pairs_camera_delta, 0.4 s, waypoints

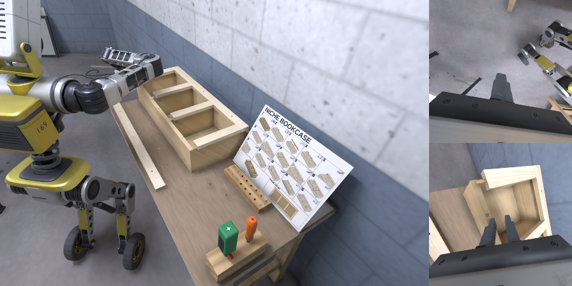R -420 -364 1324, 43 26 86, 72 -68 -16, 20. L -897 -302 1172, -1 75 66, 45 59 -67, 0. Base. Camera 810, 1 -75 -66

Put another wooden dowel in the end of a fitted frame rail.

R: position x=+25 y=+14 z=-15 rotation rx=+9.3 ry=+3.0 rz=+29.5 | L: position x=+0 y=+0 z=+0 | base forward=+0 left=+0 turn_left=+0.0
